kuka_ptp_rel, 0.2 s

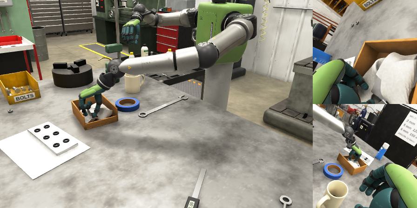R joints 71 63 -60 124 85 -49 20, 477 -119 1136, 8 37 -93, 70 64 32, 25, tips 15 27 124, 21 66 125, 4 67 126, -13 67 121, -28 70 110. L joints 78 34 -88 59 70 -40 6, 763 254 934, 13 13 -98, -92 40 -7, 10, tips 15 -29 124, 15 -64 125, 6 -43 74, -10 -40 66, -22 -39 60. Camera 799 1168 1398, -30 -85 -43, -94 33 1

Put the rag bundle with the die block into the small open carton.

R: PTP_REL {A1 0.02, A2 -0.02, A3 0.00, A4 0.03, A5 -0.05, A6 -0.02, A7 0.07}
L: PTP_REL {A1 -0.71, A2 -0.19, A3 0.08, A4 -0.52, A5 -0.18, A6 0.68, A7 -0.20}
L: GRIP(10.1)
